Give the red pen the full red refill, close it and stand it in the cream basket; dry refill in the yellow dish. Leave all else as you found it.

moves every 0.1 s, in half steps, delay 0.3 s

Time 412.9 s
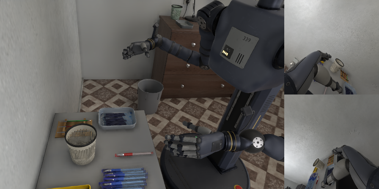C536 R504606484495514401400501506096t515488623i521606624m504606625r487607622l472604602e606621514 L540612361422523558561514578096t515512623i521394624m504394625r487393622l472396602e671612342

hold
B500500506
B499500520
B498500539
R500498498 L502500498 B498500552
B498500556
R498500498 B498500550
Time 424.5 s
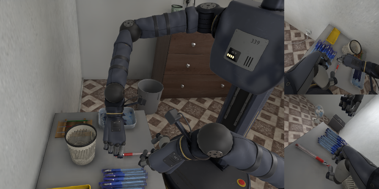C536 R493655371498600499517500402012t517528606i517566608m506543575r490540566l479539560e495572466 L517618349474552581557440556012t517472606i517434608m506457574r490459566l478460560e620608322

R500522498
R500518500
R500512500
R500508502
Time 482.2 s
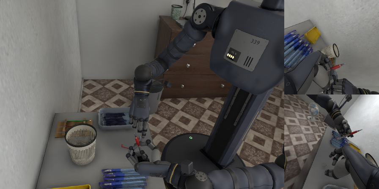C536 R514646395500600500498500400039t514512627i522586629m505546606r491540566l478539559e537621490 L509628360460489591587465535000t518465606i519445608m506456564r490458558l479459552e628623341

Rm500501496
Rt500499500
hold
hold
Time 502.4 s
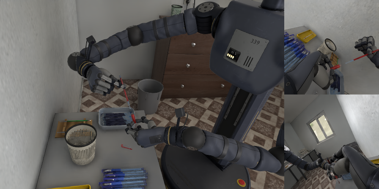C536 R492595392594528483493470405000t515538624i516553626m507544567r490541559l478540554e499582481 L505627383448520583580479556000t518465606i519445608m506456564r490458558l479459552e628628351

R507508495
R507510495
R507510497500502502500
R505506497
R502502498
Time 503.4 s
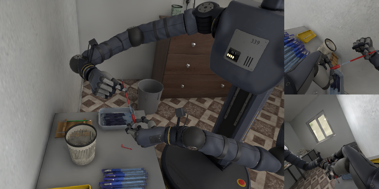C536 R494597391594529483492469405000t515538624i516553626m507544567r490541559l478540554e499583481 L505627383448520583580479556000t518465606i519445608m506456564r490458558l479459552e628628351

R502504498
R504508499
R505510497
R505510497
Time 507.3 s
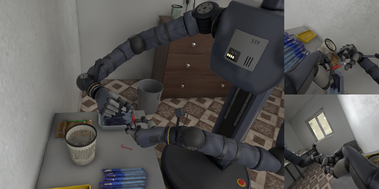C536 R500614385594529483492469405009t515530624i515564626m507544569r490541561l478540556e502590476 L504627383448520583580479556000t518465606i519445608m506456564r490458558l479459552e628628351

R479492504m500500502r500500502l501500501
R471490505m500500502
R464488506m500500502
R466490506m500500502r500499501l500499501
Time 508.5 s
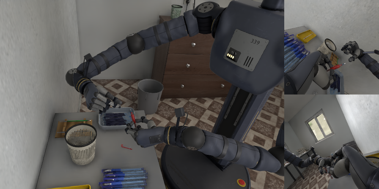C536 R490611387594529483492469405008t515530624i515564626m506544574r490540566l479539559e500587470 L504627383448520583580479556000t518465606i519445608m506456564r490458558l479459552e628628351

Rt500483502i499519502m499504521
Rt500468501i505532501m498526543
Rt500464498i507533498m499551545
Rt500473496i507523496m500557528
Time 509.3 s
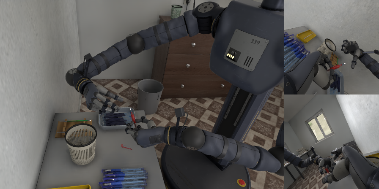C536 R490611387594529483492469405087t515493624i521601626m504589625r490540566l479539559e500587470 L504627383448520583580479556000t518465606i519445608m506456564r490458558l479459552e628628351

hold
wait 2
R500502500498498502500t500513502i500491501m500494500 L502500498
R502504502497498506500t500519502i500485501m500488500 L503500496502500502500
R504510503495496513500i500486501m500488500 L503500493504500503500
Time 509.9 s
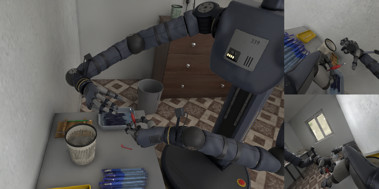C536 R490611387594529483492469405096t515488622i524605624m506606625r490540566l479539559e500587470 L504627383448520583580479556000t518465606i519445608m506456564r490458558l479459552e628628351

R507516505492496519500t500513500i500488500m500488500 L504500491504502503500
R507518505492496521500t500512500i500488500m500488500 L504502491504502503500
R507520505492494523500t500513500i500489500m500488500 L504502491504500503500
R511520506489492526500t500512500i500489500m500488500 L504502491506500503500
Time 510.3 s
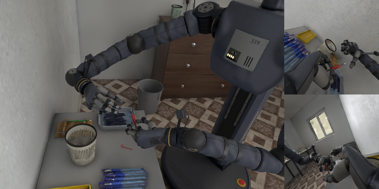C536 R490613388592535484496466406072t515505624i523590626m506595625r490540566l479539559e500587470 L505627382448518583581479555000t518465606i519445608m506456564r490458558l479459552e629627350

R513522507489492528500t500510500i500488500m500488500 L504502489505502505500e505490474
R513522507491490529500t500509500i500488500m500488500 L504500489503502505500e505488472
R513524507491490529500t500509500i500489500m500488500 L504500489503500505500
R515524507491488529500t500503500i500494500 L504500489505500505500
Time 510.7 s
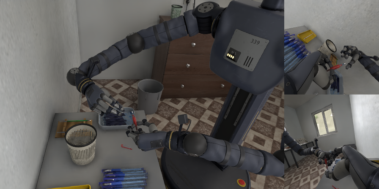C536 R492618389585550485508459409043t515520624i523576626m506580626r490540566l479539559e500587471 L506627380448514584582479554000t518465606i519445608m506456564r490458558l479459552e630626347

R517524507493488529500t500503500i500496500m500494500 L506502491506502503500
R517524505493488529500t501503499i500497499m500498499 L506502489506502503500
R519524506493486529500t502513497i499493498m500494498r500500498l500500498 L504500489505500505500
R521524506493486529500t501503499i500499499m500498499r500501500l500499500 L504500489505500505500
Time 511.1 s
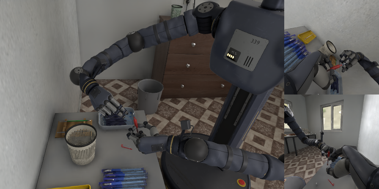C536 R495624391573567487525457413022t515528625i523564626m506566626r490540566l479539559e500586474 L507627378448510585583480552000t518465606i519445608m506456564r490458558l479459552e631624342

R522524504494486529500t501508498i500496499m500495499r500500498l500500499 L504500489505502505500
R524524504494484529500t499494502i501504501m500502501r500500501l500500501 L504502489
R524522504494484529500m500502501 L504502489504500503500e505498497
R526522505497484528500 L504502489505500505500e505504505
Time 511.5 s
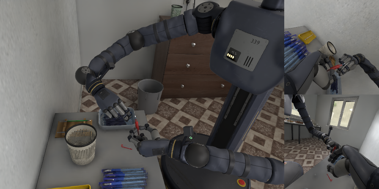C536 R498630392558581490543460419011t516535623i523560624m506562624r490540565l479539559e500586478 L508627375449505586584481551000t518465606i519445608m506456564r490458558l479459552e632622338

R526524505497482528500 L504502489505502505500
R526522503499482528500 L504500491506502503500
R528522503499484528500 L504500491506500503500
R528522503499484526500 L506500491503500505500
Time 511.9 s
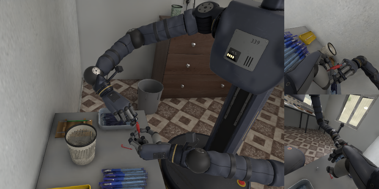C536 R503635393540591493560468427017t515531625i524563625m506563625r490540566l478539559e500585481 L509627373449500586585482550000t518465606i519445608m506456564r490458558l479459552e633622338

R526520503500484524500 L506500491503500505500
R524518500502484523500 L504500491504500503500
R524518500502486523500 L503502493504500503500
R524516500502486521500 L501500492504500503500
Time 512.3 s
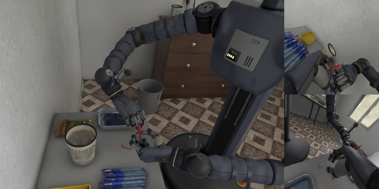C536 R508641394521598497574482436018t515530625i524563625m506563625r490540566l478539559e500584482 L510627371450496586586483549000t518465606i519445608m506456564r490458558l479459552e634624341

R522514502503488517500 L501500496
R516510501502492513500
R510506502501496506500
R504502501500498502500
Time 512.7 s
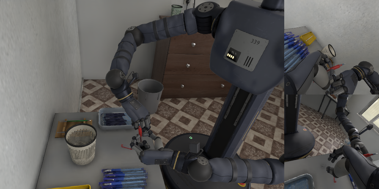C536 R513644394505600499583496444018t515530625i524563625m506563625r490540566l478539559e499583482 L510627369450493586586483548000t518465606i519445608m506456564r490458558l479459552e635626344

hold
hold
R494500487
R491500474
R487500469
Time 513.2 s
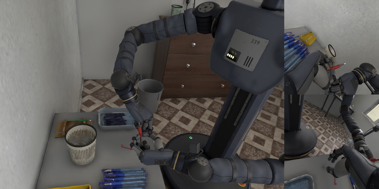C536 R514646395500600500585500447018t515530625i524563625m506563625r490540566l478539559e499583481 L510627369450493586586483548000t518465606i519445608m506456564r490458558l479459552e635626344

R489500473
R493498482
hold
hold
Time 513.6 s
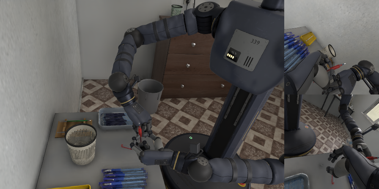C536 R512646390500600500585500447018t515530625i524563625m506563625r490540566l478539559e499583477 L510627369450493586586483548000t518465606i519445608m506456564r490458558l479459552e635626344

hold
R503504507
R506506513
R508510522
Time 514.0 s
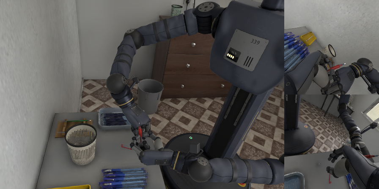C536 R511646388500600500585500447018t515530625i524563625m506563625r490540566l478539559e499584474 L510627369450493586586483548000t518465606i519445608m506456564r490458558l479459552e635626344

R509514526
R510522524
R507526518500500502500
R504530509
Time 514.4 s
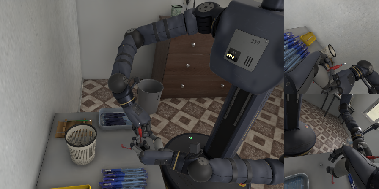C536 R513647391500600500585500447018t515530625i524563625m506563625r490540566l478539559e499584477 L510627369450493586586483548000t518465606i519445608m506456564r490458558l479459552e635626344

R502530502
R500528500
R500524500
R500518500
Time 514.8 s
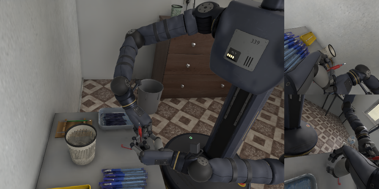C536 R514653394499600500585500447018t515530625i524563625m506563625r490540566l478539559e500586480 L510627369450493586586483548000t518465606i519445608m506456564r490458558l479459552e635626344

R500512500
hold
hold
Rt500506500i500497500m500496500
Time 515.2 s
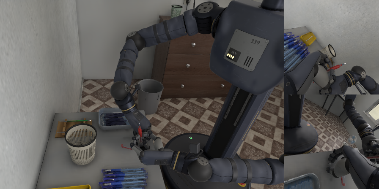C536 R514658394499600500585500447018t515530625i524563625m506563625r490540566l478539559e501588479 L510627369450493586586483548000t518465606i519445608m506456564r490458558l479459552e635626344

Rt500507500i500496500
Ri500496500m500495500
Rt500507499i500495500m500495500
Rt500507499i500495500m500495500
Ri500495500m500495500
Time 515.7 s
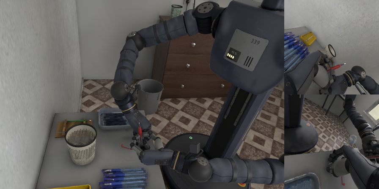C536 R514658394499600500585501447013t515532625i524561625m506561625r490540566l478539559e501588479 L510627369450493586586483548000t518465606i519445608m506456564r490458558l479459552e635626344

Rt500505500i500495500m500495500
Rt500501500i499499500m500499500
Rt500506498i499498499m500498499r500500499l500500499
Rt501507497r500500497l501500497
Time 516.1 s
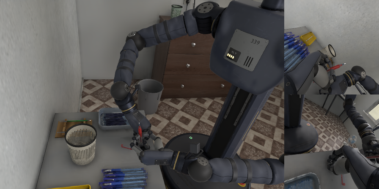C536 R514658394499600500585501447002t515538625i524556626m506555625r490540566l478539559e501588479 L510627369450493586586483548000t518465606i519445608m506456564r490458558l479459552e635626344

Rt501509497i499496499m500496498
Rr500500497
Rt500507498r500500497l500500498
hold
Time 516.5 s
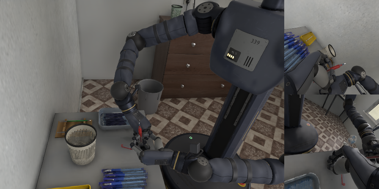C536 R514658394499600500585501447001t515539625i524555625m506554626r490540565l478539558e501588479 L510627369450493586586483548000t518465606i519445608m506456564r490458558l479459552e635626344

hold
R500498500r500501498l500501498
R500492500
R500482500
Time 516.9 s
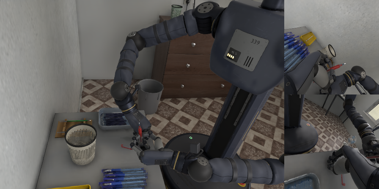C536 R514658394499600500585500447000t515539624i524554626m507554625r490540561l479539555e501588479 L510627369450493586586483548000t518465606i519445608m506456564r490458558l479459552e635626344

R500474500
R500468500500498500500
R500462498498492498500
R499442494497480495500
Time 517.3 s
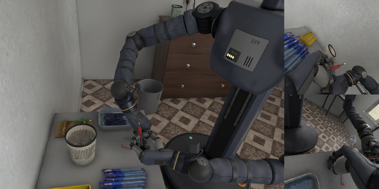C536 R514656394499600500585500447000t515539624i524554626m507554625r490541559l478540554e501587479 L510627369450493586586483548000t518465606i519445608m506456564r490458558l479459552e635626344

R498420487495464495500
R496402477493450493500
R494396466491444492500
R488396453489440492500
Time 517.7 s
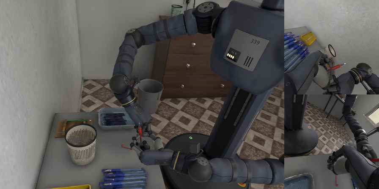C536 R514647394501600499588498453000t515539624i524554626m507554625r490541559l478540553e499584479 L510627369450493586586483548000t518465606i519445608m506456564r490458558l479459552e635626344

R484402442489438494500
R482412432489440496500
R481426427489444496500
R483446440491456496500e520452402
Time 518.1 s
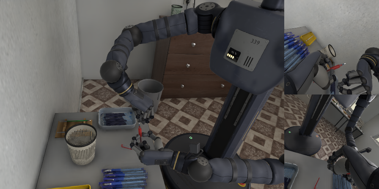C536 R513625387508599493599492492000t515539624i524554626m507554625r490541559l478540553e496577465 L510627369450493586586483548000t518465606i519445608m506456564r490458558l479459552e635626344

R488466457492472499500e515452432
R492482478496486499500
R497494493
R500500498500500502500
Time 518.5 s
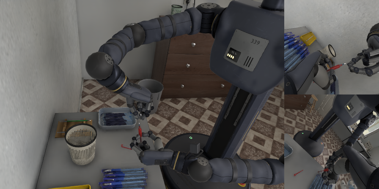C536 R509609372515598489594489533000t515539624i524554626m507554625r490541559l478540553e499567441 L510627369450493586586483548000t518465606i519445608m506456564r490458558l479459552e635626344

R500500500
hold
hold
hold
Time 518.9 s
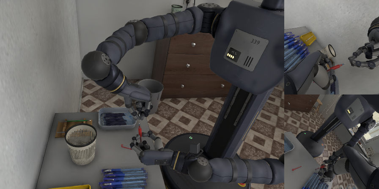C536 R508607369516598488591489539000t515539624i524554626m507554625r490541559l478540553e500563436 L510627369450493586586483548000t518465606i519445608m506456564r490458558l479459552e635626344

Re498492500
Re496474501
R500500500e495462503
Re496458499
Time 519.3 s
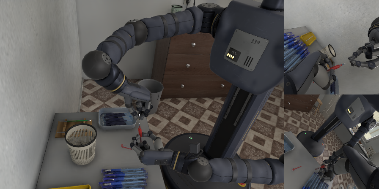C536 R508607369516598488592490539000t515539624i524554626m507554625r490541559l478540553e500563436 L510627369450493586586483548000t518465606i519445608m506456564r490458558l479459552e635626344

Re498458500
Re499458496
Re503458493
Re505460495
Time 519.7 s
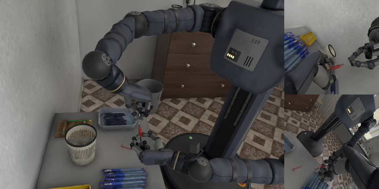C536 R508607369516598488592490539000t515539624i524554626m507554625r490541559l478540553e499556436 L510627369450493586586483548000t518465606i519445608m506456564r490458558l479459552e635626344

Re506462489
Re506470489
hold
hold
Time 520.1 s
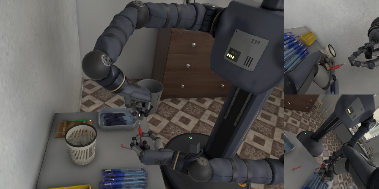C536 R508607369516598488592490539000t515539624i524554626m507554625r490541559l478540553e499547435 L510627369450493586586483548000t518465606i519445608m506456564r490458558l479459552e635626344

L500500500
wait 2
R500504500
R498508500498500498500
R498512500
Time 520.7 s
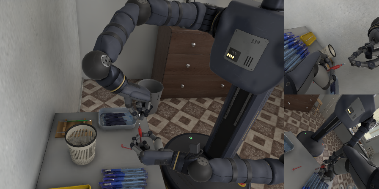C536 R508607369516598488592490539000t515539624i524554626m507554625r490541559l478540553e500543434 L510627369450493586586483548000t518465606i519445608m506456564r490458558l479459552e635626344

R500516500498500498500
R502518498
R503518496
R503514496
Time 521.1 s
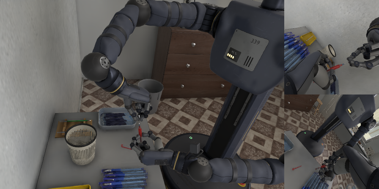C536 R508608369517598487592489539000t515539624i524554626m507554625r490541559l478540553e500544434 L510627369450493586586483548000t518465606i519445608m506456564r490458558l479459552e635626344

R502510498
hold
hold
hold
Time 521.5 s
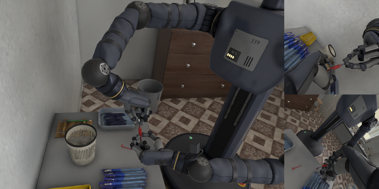C536 R508612369517598487591489539000t515539624i524554626m507554625r490541559l478540553e500547433 L510627369450493586586483548000t518465606i519445608m506456564r490458558l479459552e635626344

Rt500503499i500498499m500498499
Rt500499500i500499500m500499500
Rt500498500i500502500m500502500
Rt500498500i500503500m500503500
Rt500497500i500505500m500505500
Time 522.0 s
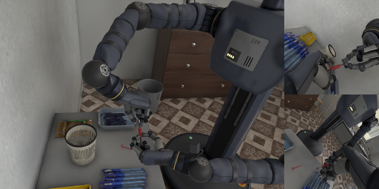C536 R508612369517598487591489539000t515539625i524554626m507554625r490541559l478540553e500547433 L510627369450493586586483548000t518465606i519445608m506456564r490458558l479459552e635626344

Rt500496500i500507500m500506500r500500502l500500502
Ri500505500r500499504l500499504
Ri500502500r500499504
Rr500500504l501499504
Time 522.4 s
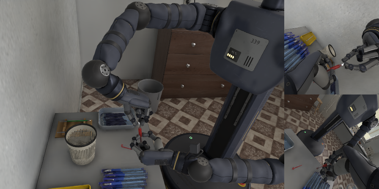C536 R508612369517598487591489539007t515536625i524558626m507558625r490541559l478540553e500547433 L510627369450493586586483548000t518465606i519445608m506456564r490458558l479459552e635626344

Rr500500502l501500502
R502502500r500500502
R502504500l500500501
R502506500r500500501
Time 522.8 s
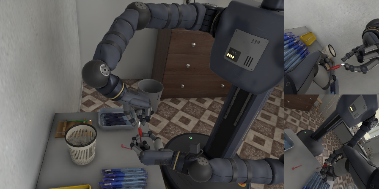C536 R508612369517598487591489539013t515533625i524561626m507561625r490540564l479539558e500547433 L510627369450493586586483548000t518465606i519445608m506456564r490458558l479459552e635626344

hold
hold
hold
R503498496508500512500 L498500502505502507500
